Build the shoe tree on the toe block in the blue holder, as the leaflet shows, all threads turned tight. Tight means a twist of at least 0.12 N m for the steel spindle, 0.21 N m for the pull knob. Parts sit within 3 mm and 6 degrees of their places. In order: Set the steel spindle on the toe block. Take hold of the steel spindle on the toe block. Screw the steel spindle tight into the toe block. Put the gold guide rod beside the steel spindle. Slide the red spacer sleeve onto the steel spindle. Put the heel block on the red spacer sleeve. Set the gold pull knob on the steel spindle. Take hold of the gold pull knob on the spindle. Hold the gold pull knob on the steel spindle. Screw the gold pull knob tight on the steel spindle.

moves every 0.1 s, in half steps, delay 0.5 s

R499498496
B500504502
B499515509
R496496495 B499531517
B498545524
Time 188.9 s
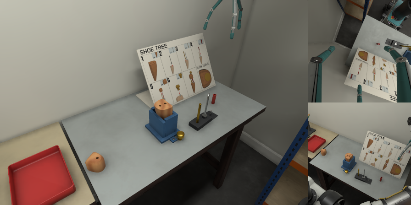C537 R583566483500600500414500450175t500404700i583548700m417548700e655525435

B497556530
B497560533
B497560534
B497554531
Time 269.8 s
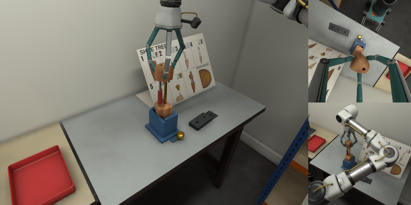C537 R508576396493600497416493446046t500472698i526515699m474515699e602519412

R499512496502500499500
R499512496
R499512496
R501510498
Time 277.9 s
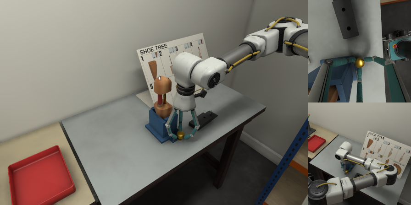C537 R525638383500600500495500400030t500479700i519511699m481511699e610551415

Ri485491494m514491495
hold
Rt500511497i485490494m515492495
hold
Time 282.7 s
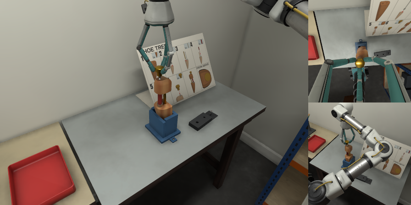C537 R504572394501600500600499502026t500481699i517510699m483510698e590521411

hold
hold
R499500498502544499500t500513496i481489492m518490493e508490500
R499500498502588499500t500515495i479487491m520489492
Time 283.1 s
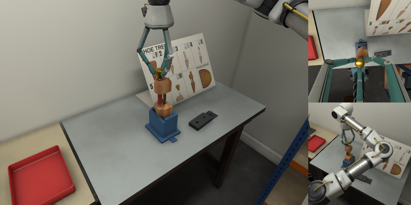C537 R504574394502600500600498502026t500481699i517510699m483510698e590522412

R499498498502624501500i478488491
R499500498502638501500e509476495
R499498498502642501500
R501500498502644501500
R501500498502644501500e509478495
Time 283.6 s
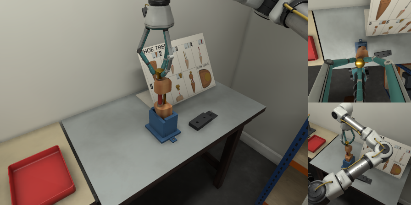C537 R504574394502600500600499499026t500481699i517510699m483510698e590522412

R501500498502644501500
R501498498502644501500e508474493
R501500498502644501500
R501500498502644501500e508472491
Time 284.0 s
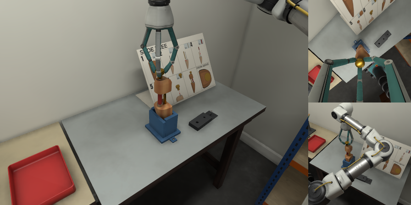C537 R504574394502600501576499435026t500482698i517510699m484510698e591518411

R501500496502644501500
R501500496502644501500e507470489
R501500496502644501500i477489491m519487492
R501498496502644501500e507470489
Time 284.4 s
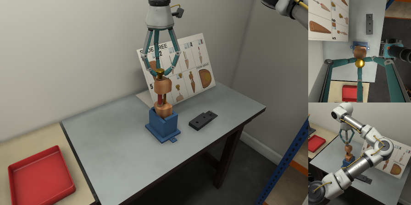C537 R504574394501600501507501400026t500482698i517510699m484510698e592514410

R499500496502644501500
R499500496502644501500e502468487
R499500496501646502500
R499498496502646501500e504466484
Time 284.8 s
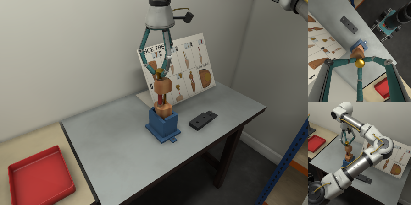C537 R504574394501600501434502425026t500482698i517510698m484510698e593509408

R499500496502644501500m520489493
R499500496502644501500e503464482
R499500496502644501500
R499500496502644501500
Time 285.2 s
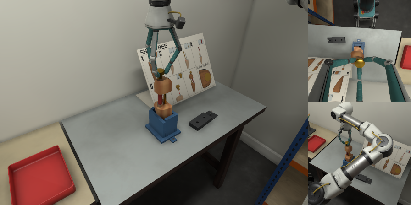C537 R504574394502600501400502493025t500481698i517510698m483509698e594504406

R499500496502644501500i478487491e502464479
R499500496502644501500
R499500496502644501500
R499500496502644501500e498458471
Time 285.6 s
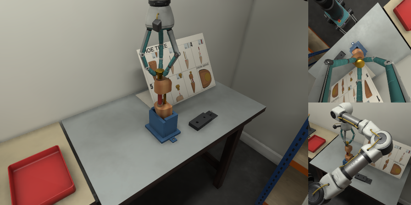C537 R504574394502600501425501566026t500481698i517510698m483509698e594499404

R499500496502638501500t500511497i483491494m515491495
R499500496502600501500t500504499i494497498m505497498
R499500496502548499500t500499500i501500500m499500500
R499500498500476500500t500498500i501500500m499500500
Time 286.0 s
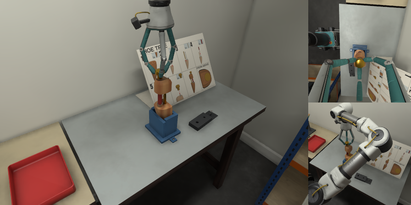C537 R504574394502600501494499600026t500482698i517510698m483510698e594493400

R499500498498418499500t500498500i501501500m498500500e504530522
R499498498498378499500t500498500i501501500m498501500
R499498498498360499500t500497500i503501500m497502500
R499496496498354501500t500497500i502501500e505546530
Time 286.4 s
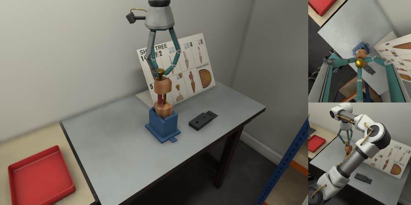C537 R504574393502600501562498578026t500481698i517511698m483510698e593486395

R499498498498352501500t500497500i502501500
R499496498498352499500t500497501i502501501m498501501e503540524
R501498498498350499500
R499498496498350499500t500498501e498540521
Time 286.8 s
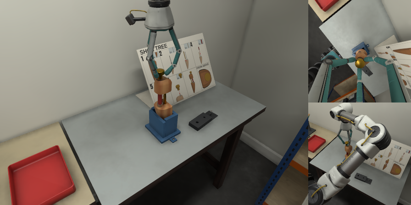C537 R504575394502600500539499592031t500479699i519512699m480511699e593489397

R501498498498350499500m499501500
R501498498498352499500
R501498496498352499500e497538518
R499498496498352499500
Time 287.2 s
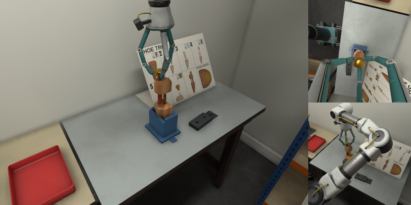C537 R504574394502600501461500592038t500475699i522513699m478512699e594496402

R499498496498350499500e498532513
R499498498498350499500
R499498498498352499500
R501498498498352499500e498536513
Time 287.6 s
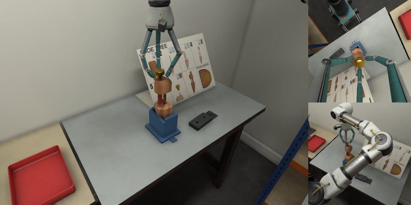C537 R504574394502600500406501534041t500473700i523514700m476514699e594502405

R499498498498352501500
R499498498498350501500e499532511
R499498496498350499500
R499498496499350498500e496526507
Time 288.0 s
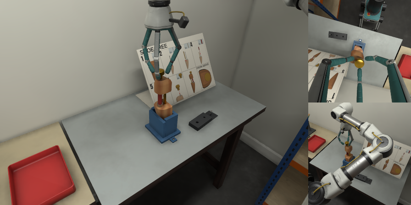C537 R504574394502600500411502455041t500473700i523514700m476514699e593507407

R499498496499352498500
R501498496498352501500
R501498498498352499500e498528509
R499498498498350499500
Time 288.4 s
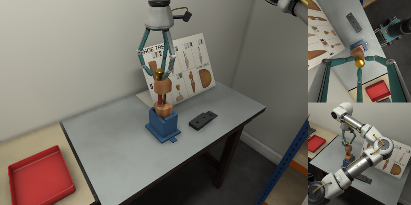C537 R504574394501600500471501404041t500473700i523514700m476514699e593513409

R499498498498350499500t500503500i497498500m502499500
R499498496498350499500t500506500i495497500m504498500e498528507
R501498498498360499500
R501498498498398501500t500505500i496498500m504498500
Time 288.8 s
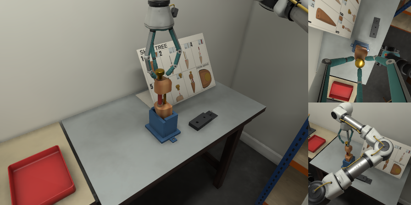C537 R504574394502600501549500413041t500473700i523514700m476514699e591517410

Rm504498500
Rt500506498i493496498m506496498
Rt500512496i485491495m514492495
Rt500515495i482489493m518490493
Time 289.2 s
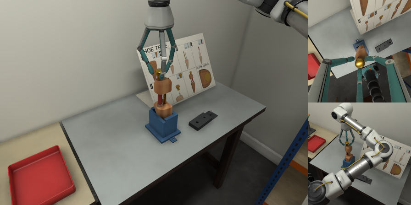C537 R504574394502600500597498477036t500476700i521512700m478513699e590521411

Rt500510497i487492495m514492495
Rt500507498i491494496m510494497
Ri491494497m510495497
R499496496502508499500
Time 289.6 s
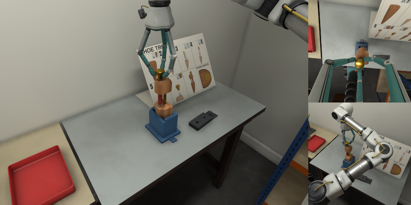C537 R504574394502600500598498520029t500480700i517511700m481511700e590523412

R499496496502546499500i490494497m511494497
R499498496502590499500e508484498
R499498496502624501500i489494496
R501496498502640501500
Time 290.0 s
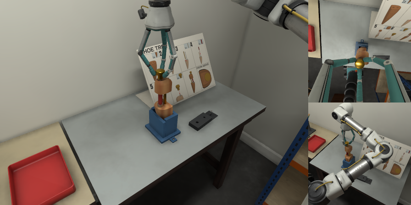C537 R504575394502600500598498521027t500481699i516510699m481511699e590524412

R499498496502646501500
R499498496502648501500i488496496m508492497e510474493
R499498496502650501500
R499498496502650501500
